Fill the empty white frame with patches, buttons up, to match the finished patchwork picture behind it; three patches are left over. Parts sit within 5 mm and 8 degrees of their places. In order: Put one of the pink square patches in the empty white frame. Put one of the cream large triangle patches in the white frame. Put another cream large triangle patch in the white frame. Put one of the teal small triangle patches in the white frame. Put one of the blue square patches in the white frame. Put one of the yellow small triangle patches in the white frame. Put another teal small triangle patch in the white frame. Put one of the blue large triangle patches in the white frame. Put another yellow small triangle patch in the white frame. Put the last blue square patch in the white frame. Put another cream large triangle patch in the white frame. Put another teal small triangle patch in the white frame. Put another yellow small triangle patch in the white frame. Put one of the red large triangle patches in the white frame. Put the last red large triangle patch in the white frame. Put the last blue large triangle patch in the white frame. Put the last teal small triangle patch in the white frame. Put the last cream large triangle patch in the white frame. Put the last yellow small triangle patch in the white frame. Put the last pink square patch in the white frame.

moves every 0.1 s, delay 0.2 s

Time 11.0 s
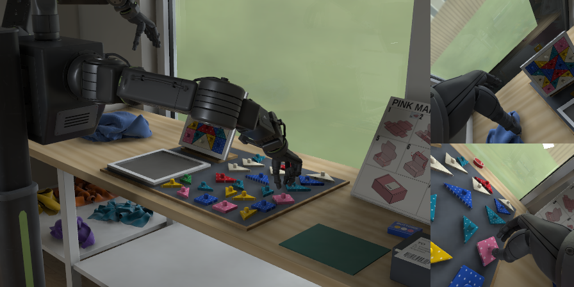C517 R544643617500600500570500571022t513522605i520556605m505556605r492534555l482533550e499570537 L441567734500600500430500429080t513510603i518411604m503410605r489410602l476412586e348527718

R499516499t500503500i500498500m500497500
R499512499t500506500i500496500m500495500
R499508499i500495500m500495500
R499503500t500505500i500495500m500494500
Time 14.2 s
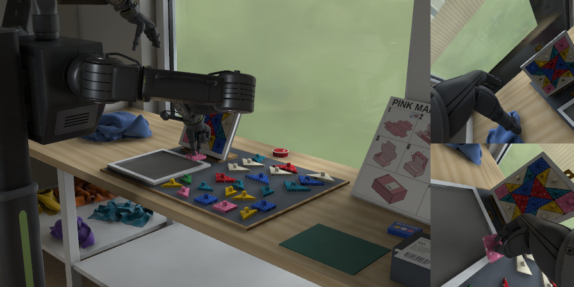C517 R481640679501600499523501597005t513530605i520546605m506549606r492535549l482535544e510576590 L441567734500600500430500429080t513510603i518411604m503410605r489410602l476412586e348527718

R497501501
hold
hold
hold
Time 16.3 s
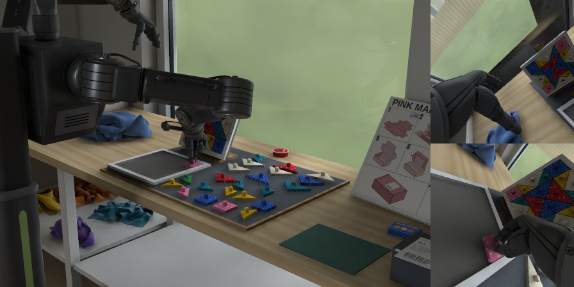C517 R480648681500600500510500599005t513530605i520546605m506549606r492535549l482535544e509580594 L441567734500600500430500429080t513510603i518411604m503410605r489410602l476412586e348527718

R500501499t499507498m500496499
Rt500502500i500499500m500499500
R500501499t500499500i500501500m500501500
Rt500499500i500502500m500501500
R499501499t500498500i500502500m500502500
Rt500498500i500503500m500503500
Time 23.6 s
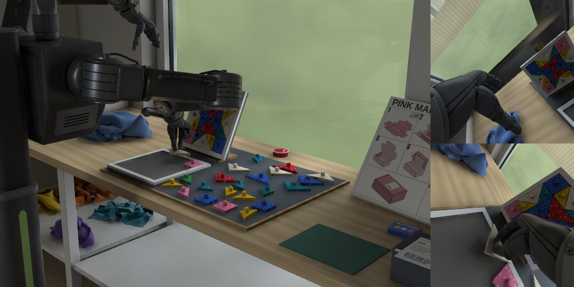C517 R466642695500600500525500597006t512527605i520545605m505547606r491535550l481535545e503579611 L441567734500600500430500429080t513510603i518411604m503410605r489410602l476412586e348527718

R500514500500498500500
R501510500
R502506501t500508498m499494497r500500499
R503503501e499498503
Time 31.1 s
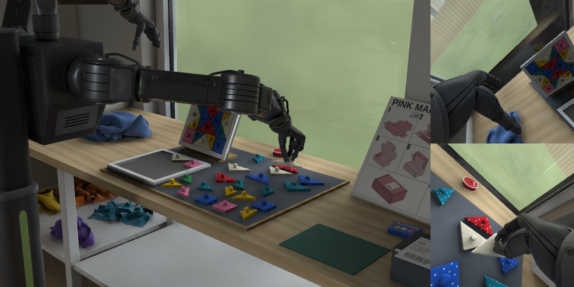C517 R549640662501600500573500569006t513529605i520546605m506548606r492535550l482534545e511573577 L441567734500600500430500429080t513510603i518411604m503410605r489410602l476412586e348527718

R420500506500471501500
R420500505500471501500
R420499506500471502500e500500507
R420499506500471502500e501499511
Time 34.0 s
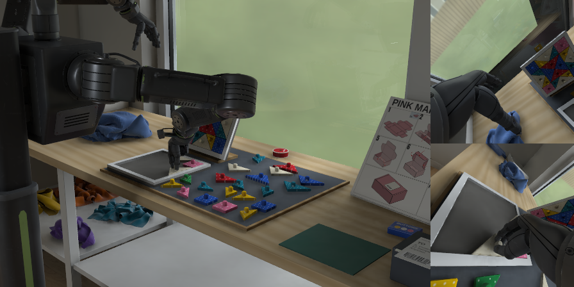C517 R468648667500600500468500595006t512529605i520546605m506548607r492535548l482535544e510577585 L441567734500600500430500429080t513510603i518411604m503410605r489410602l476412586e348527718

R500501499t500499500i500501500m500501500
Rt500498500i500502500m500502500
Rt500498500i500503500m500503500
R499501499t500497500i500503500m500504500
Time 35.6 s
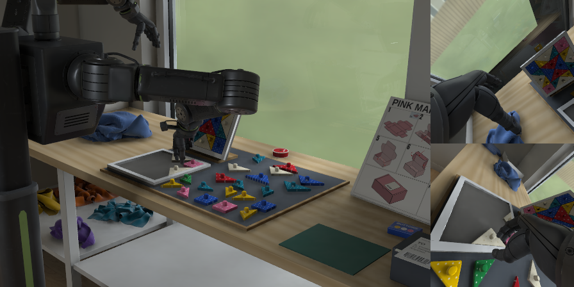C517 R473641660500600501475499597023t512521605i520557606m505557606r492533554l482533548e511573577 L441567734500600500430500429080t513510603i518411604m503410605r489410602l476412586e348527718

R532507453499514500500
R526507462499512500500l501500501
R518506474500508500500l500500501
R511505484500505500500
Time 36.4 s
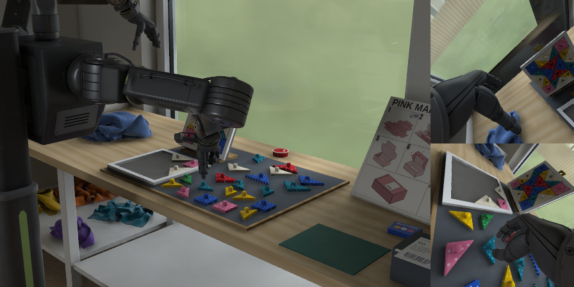C517 R490644638500600501499499600023t512521605i520557606m505557606r492534555l482533550e504571547 L441567734500600500430500429080t513510603i518411604m503410605r489410602l476412586e348527718

R499506500
R499512500499499499500
R499516499
R498515499t500503500i500496500m500497500
R499512499500500500500t500505500i500494500m500494500
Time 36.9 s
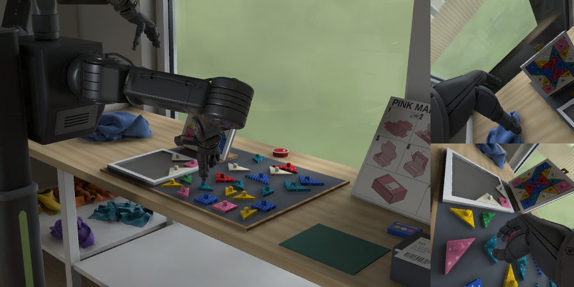C517 R490646638500600500499500600023t512521605i520557606m505557606r492534555l482533550e505572547 L441567734500600500430500429080t513510603i518411604m503410605r489410602l476412586e348527718

R499508500t500505500i500494500
Rt500505500i500494500m500494500
Rt500505500i500494500m500494500
Rt500505500i500494500m500494500
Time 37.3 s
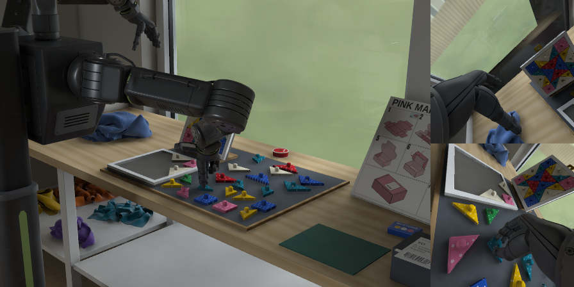C517 R490651638500600500499500600013t512526605i520551606m505552606r492534555l482533550e505574549 L441567734500600500430500429080t513510603i518411604m503410605r489410602l476412586e348527718

Rt501500500i500498500m500494500
Rt501504499i499497499m500498499
Rt501509497i499495498m500497498r500500498l500500498
Rt501510497
R499498499t501510497i499494498m500496498r500500497
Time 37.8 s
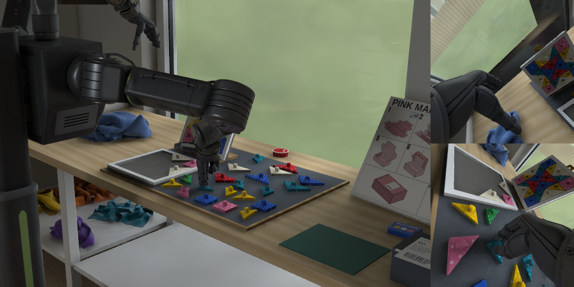C517 R490650638500600500499500600007t513528605i520547606m505547606r492534555l482533550e505574549 L441567734500600500430500429080t513510603i518411604m503410605r489410602l476412586e348527718

R499489499l501500498
R499478501500499500500r500500498
R496472508501495500500r500500498l501500498
R492474516501490500500
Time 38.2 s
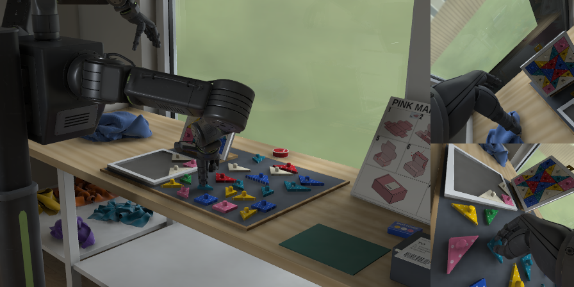C517 R490649638500600500499500600006t513529605i521547606m505547606r492534552l482533547e505574549 L441567734500600500430500429080t513510603i518411604m503410605r489410602l476412586e348527718

R487481528500482500500r500500498l500500498e513488532
R484489538500476500500
R481495546500470500500
R479498551500468500500
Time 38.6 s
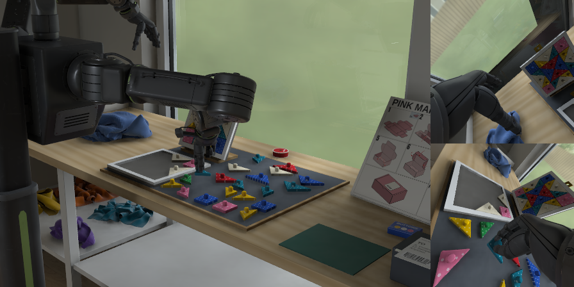C517 R487640645500600500484500599006t513529605i521547606m505547606r492534550l483533545e507570552 L441567733500600500430500429080t513510603i518411604m503410605r489410602l476412586e348527718

R478498553500466500500r499501499l500501499
R477499553501466500500
R476499553501466500500
R477499552501467501500
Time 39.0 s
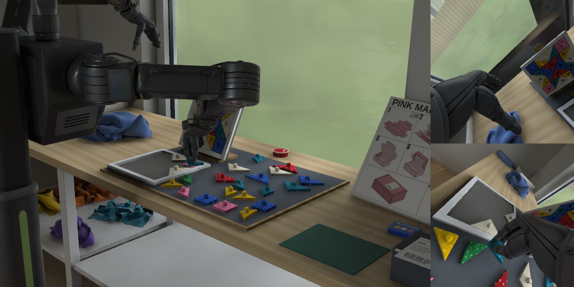C517 R480640663500600499447501585006t513529605i521547606m505547606r492534549l482534544e511567575 L441567734500600500430500429080t513510603i518411604m503410605r489410602l476412586e348527718

R480501545501471501500
R483503535501476501500e486514546
R488504523501484500500
R493503513501490500500
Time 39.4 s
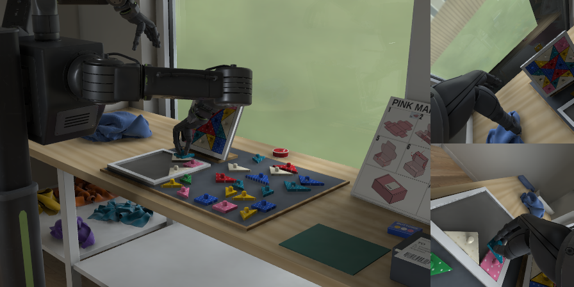C517 R472640680500600499419500558006t513529605i521547606m505547606r491535549l482534544e509574598 L441567734500600500430500429080t513510603i518411604m503410605r489410602l476412586e348527718

R496502506
hold
hold
hold
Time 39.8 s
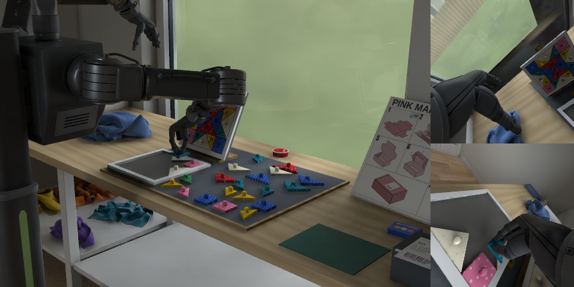C517 R469641686499600500412499548006t513529605i521547606m505547606r491535549l482534544e505576607 L441567734500600500430500429080t513510603i518411604m503410605r489410602l476412586e348527718

R500506499500501499500
R500513499500502499500
R500516498500502499500
R500515499
R503510500
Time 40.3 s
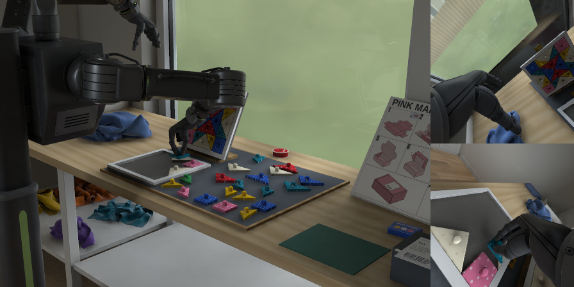C517 R470644686500600500413500549006t513529605i521547606m505547606r491535549l482534544e505577608 L441567734500600500430500429080t513510603i518411604m503410605r489410602l476412586e348527718

R506506502
R507502502
R505501501
hold
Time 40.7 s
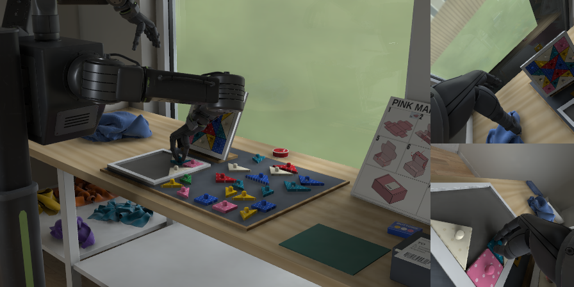C517 R471648686500600500413500550006t513529605i521547606m505547606r491535549l482534544e504580608 L441567734500600500430500429080t513510603i518411604m503410605r489410602l476412586e348527718

hold
hold
R500501499t501505499i499497499m500498499
Rt500501500i500500501m500499500
R500501499t500499500i500501500m500501500
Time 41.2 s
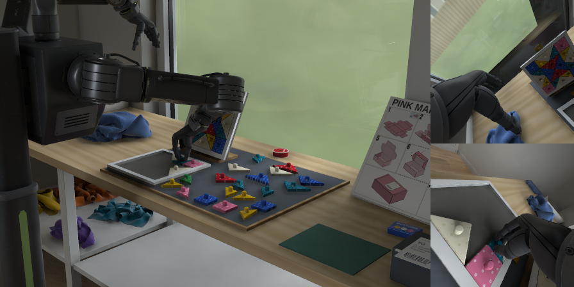C517 R472648687500600500413500549006t513529605i521547606m505547606r491535549l482534544e504581608 L441567734500600500430500429080t513510603i518411604m503410605r489410602l476412586e348527718

Rt500499500i500502500m500502500
Rt500498500i500504500m500503500
Rt500497500i500504500m500503500
Rt500495499i500509499m500507499r500500502l500500501
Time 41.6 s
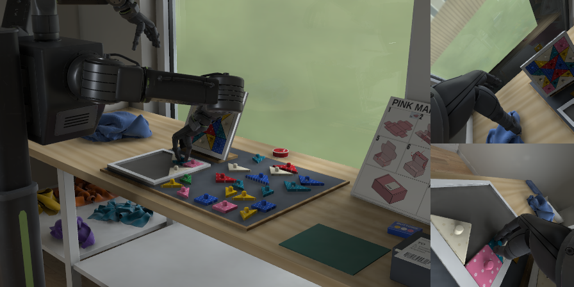C517 R472648687500600500413500550008t512527605i521548606m505548606r491535549l482534544e504581608 L441567734500600500430500429080t513510603i518411604m503410605r489410602l476412586e348527718

Rt500497500i500509499m500507499r500498503l500500503
Rt500499500i499509499r500499505l500499502
R499499499t500498500i499507499l500500501
R499492498i499502500r500501503l500500501
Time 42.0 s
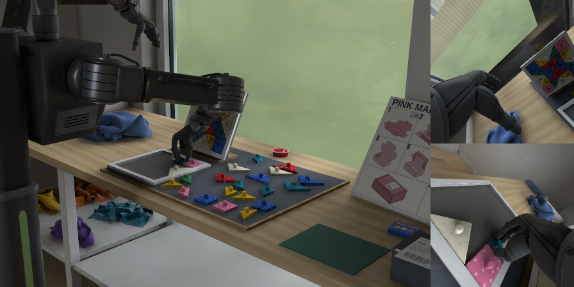C517 R472649687500600500413500550018t512524604i520554605m505555605r491534550l482534545e504581608 L441567734500600500430500429080t513510603i518411604m503410605r489410602l476412586e348527718

R500483496501500501500t501498500i500498500r500500502
R503479489i500497501l500500502
R505479479r500500501e509487481
R509484465e512487469
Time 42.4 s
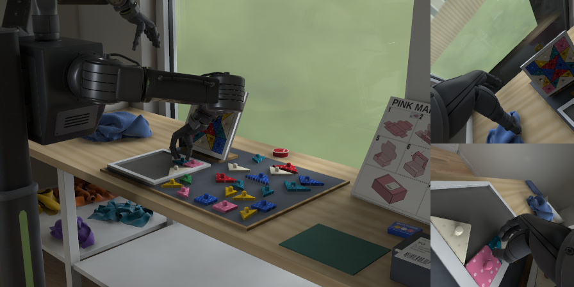C517 R472646686500600500413500550023t512522604i520559605m505557605r491534554l482534547e504580608 L441567734500600500430500429080t513510603i518411604m503410605r489410602l476412586e348527718

R513488452l500500501e513489457
R516494441e512493446
R517497435e509493438
R517499433l501500501
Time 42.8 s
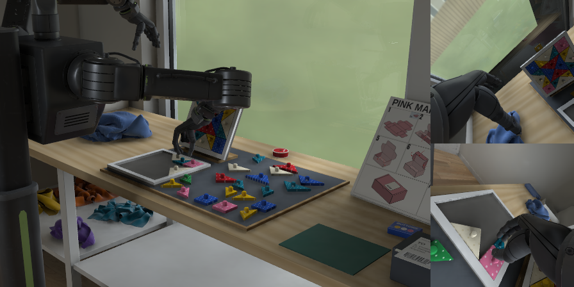C517 R475640676500600501413499550023t513522604i520557605m505557605r491534555l481534548e509575597 L441567734500600500430500429080t513510603i518411604m503410605r489410602l476412586e348527718

R518499432t499500500
R518501432
R518503432l500499500
R517505432
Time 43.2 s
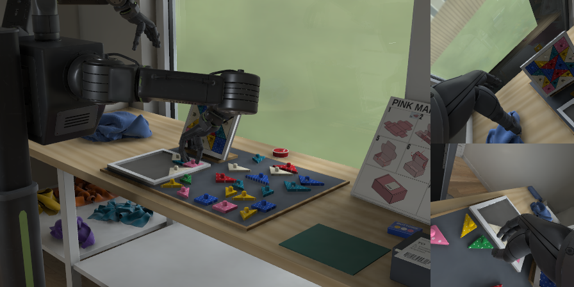C517 R482640653500600501413499550023t513522604i520557605m505557605r491534556l482534550e511573574 L441567734500600500430500429080t513510603i518411604m503410605r489410602l476412586e348527718

R517507433e481494442
R514507442
R511507454
R508506469
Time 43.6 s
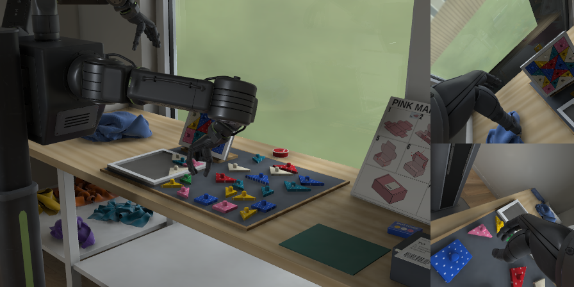C517 R488641629500600501413499550023t512522604i520557605m505557605r491534555l482533550e506572551 L441567734500600500430500429080t513510603i518411604m503410605r489410602l476412586e348527718

R505505481
R502503490
hold
hold
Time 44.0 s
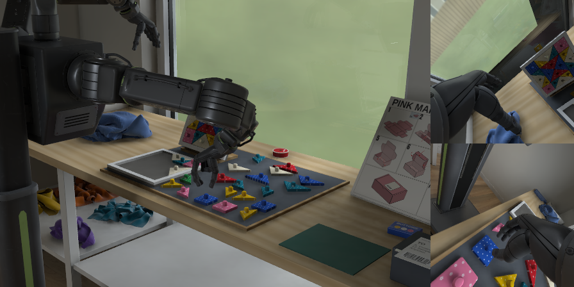C517 R492643617499600501413499550023t512522604i520557605m505557605r491534555l482533550e501571540 L441567734500600500430500429080t513510603i518411604m503410605r489410602l476412586e348527718

hold
R500506500499501499500
R500512500
R500516500
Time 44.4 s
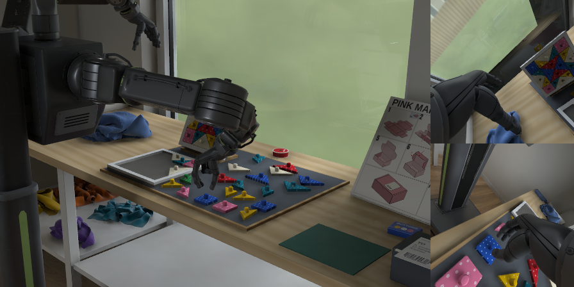C517 R492644615499600500413499550023t512522604i520557605m505557605r491534555l482533550e501571540 L441567734500600500430500429080t513510603i518411604m503410605r489410602l476412586e348527718

R499515499t500503500i500497500m500498500
R499511499t500505500i500495500m500496500
R499507499i500495500m500496500
R499504500t500504500i500495500m500495500
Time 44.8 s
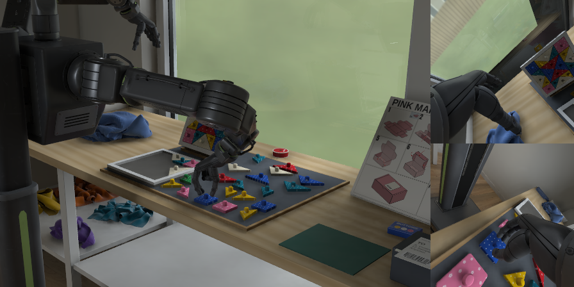C517 R492649615500600500414500550020t512523604i520556605m505556605r491534555l482533550e502572541 L441567734500600500430500429080t513510603i518411604m503410605r489410602l476412586e348527718

Rt500504500i500495500m500496500
Rt500504500i500494500m500495500
Rt500505500i500494500m500495500
Rt500500499i500499500m500495500
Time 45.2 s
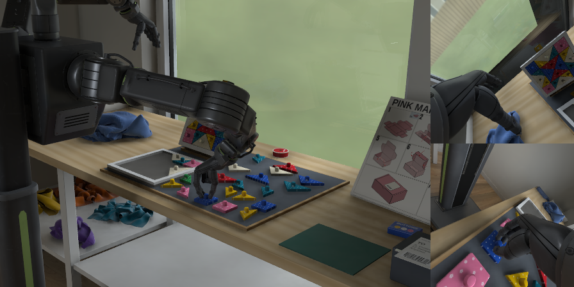C517 R492651616500600500414500550010t512528605i520550606m505551605r491534555l482533550e502573542 L441567734500600500430500429080t513510603i518411604m503410605r489410602l476412586e348527718

Rt500503499i500497499m500499500
Rt501508498i499496499m500499499r500500499
R500499499t501511497i499495498m500498498r500500497l501500498
R499489499
R497478501i499495498
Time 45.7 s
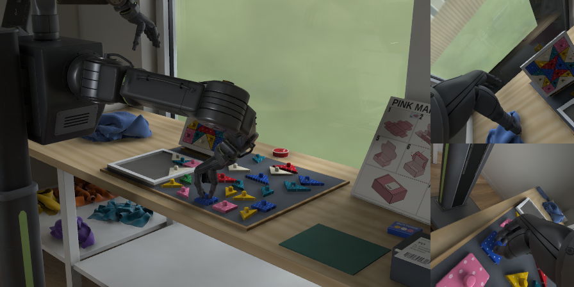C517 R492651616500600500414500550007t512528605i520547606m506548605r491534555l482533549e502573542 L441567734500600500430500429080t513510603i518411604m503410605r489410602l476412586e348527718

R491472508r500500498l500500498
R483474517t501508498i499494498m499496499r500500498
R472481530500501501500
R462487541r500500498l501501498e516501532
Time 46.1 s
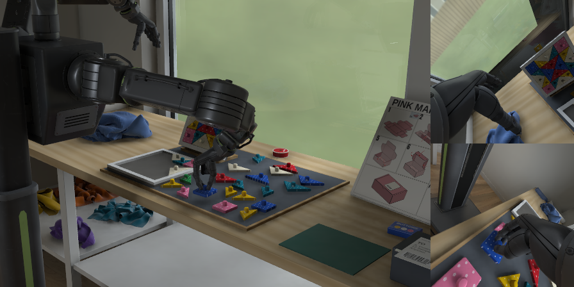C517 R490644617500600500414500550006t512529604i520547606m506548605r492533552l482533547e501571541 L441567734500600500430500429080t513510603i518411604m503410605r489410602l476412586e348527718

R454494549501502500500e520500546
R448497553501502500500
R446499555501502500500
R446499554r500501499l500501499
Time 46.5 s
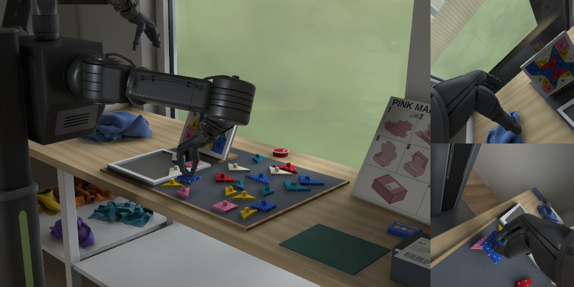C517 R477640632500600500414500552006t512529605i520547606m505548605r492533550l483534545e506572550 L441567734500600500430500429080t513510603i518411604m503410605r489410602l476412586e348527718

R453502548
R462504538501501501500
R474505526
R483504515501501500500r500501499
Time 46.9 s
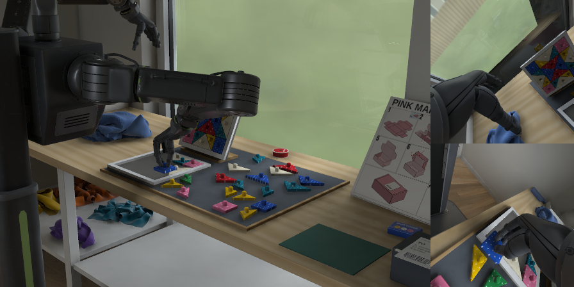C517 R460640650500600499415501553006t512529605i520546606m505548605r492534549l482535544e511573574 L441567734500600500430500429080t513510603i518411604m503410605r489410602l476412586e348527718

R492502507501501500500
R496501502
Re500498502
hold
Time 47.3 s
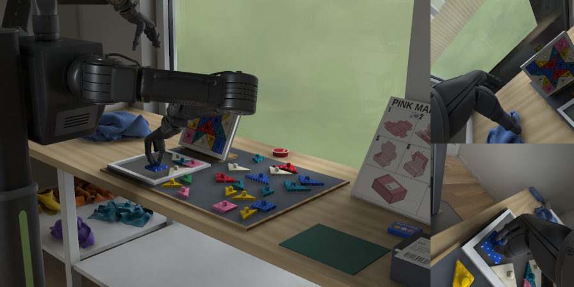C517 R454641656500600500416500554006t512529605i520546606m505548605r492535548l482535544e511575584 L441567734500600500430500429080t513510603i518411604m503410605r489410602l476412586e348527718

hold
hold
R500506499
R500513499
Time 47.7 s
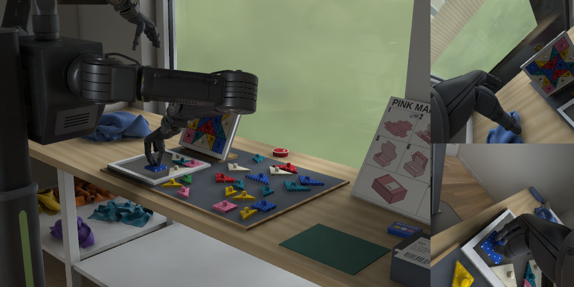C517 R454641656500600500416500554006t512529605i520546606m505548605r492535548l482535544e511575585 L441567734500600500430500429080t513510603i518411604m503410605r489410602l476412586e348527718

R500517499499500500500
R500515499
R500510497
R499506495
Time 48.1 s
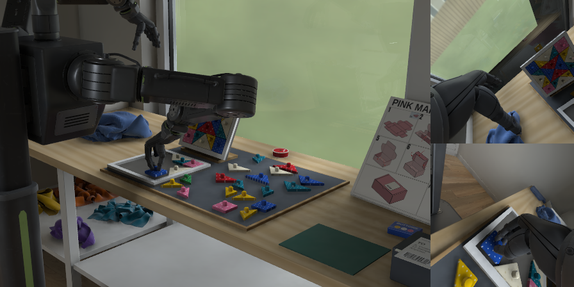C517 R454646656500600499416500554006t512529605i520546606m505548605r492535548l482535544e510577585 L441567734500600500430500429080t513510603i518411604m503410605r489410602l476412586e348527718

R499503495
hold
hold
hold
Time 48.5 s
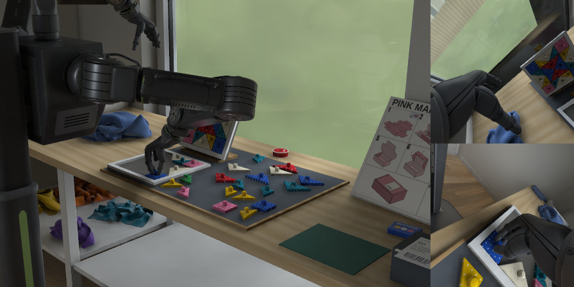C517 R454648654500600499416500554006t512529605i520546606m505548605r492535548l482535544e510578585 L441567734500600500430500429080t513510603i518411604m503410605r489410602l476412586e348527718

R500501499t501504499i499497499m500498499
Rt500501500i500499500m500499500
Rt500499500i500501500m500501500
Rt500498500i500502500m500502500
Rt500498500i500503500m500503500
R499500499t500497500i500503500m500503500
Rt500494500i500508500m500505500r500500502l500499502
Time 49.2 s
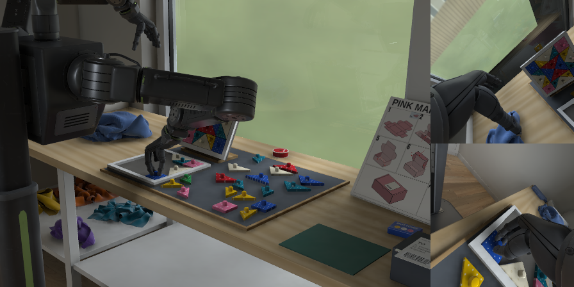C517 R454649654500600499416500554009t512527605i521548606m505550606r492535548l482535544e510578585 L441567734500600500430500429080t513510603i518411604m503410605r489410602l476412586e348527718

Rt501494499i500508499r500500503l500499503
Ri499507499r500499503
Rt501498500i499502500
R500493499i500501500m501503500r500500502l500500501
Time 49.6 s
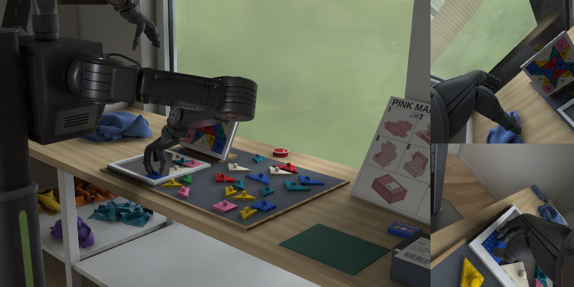C517 R454649654500600499416500554020t512522604i520556605m505554605r492535551l482534546e510578585 L441567734500600500430500429080t513510603i518411604m503410605r489410602l476412586e348527718

R500484498501500500500t500501501r500500502l500500501
R504479495501501500500t500501500i500499500l500500501
R509480491501502500500r500500502l500500501
R517486485500503500500l500500501
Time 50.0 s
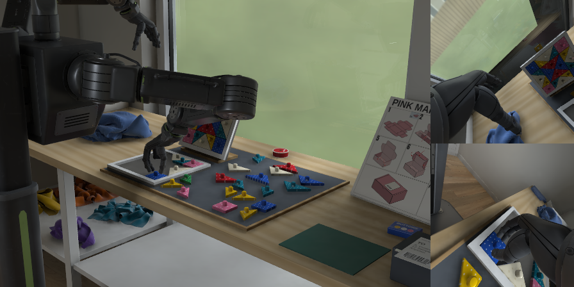C517 R454645654500600500416500554023t513521605i520557605m506557605r492534553l482534547e510577584 L441567734500600500430500429080t513510603i518411604m503410605r489410602l476412586e348527718

R524494480500505500500m500499500l500500501e500492468
R525500478500505500500r500500501l500500501e499493467
R522504479500504500500r500499501
R516505485500503500500l501499501
